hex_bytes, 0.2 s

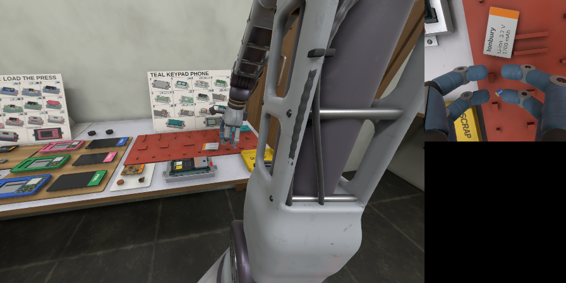R 57 324 483, -17 99 -1, -8 -1 100, 15, tips 18 -16 131, 18 15 131, -18 15 131, -18 -15 131. Base. Head -41 34. Camera 368, 0 56 83, 100 0 0

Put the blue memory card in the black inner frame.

742882862779802B5AE18800800800800800800800800800800800800800800800800800
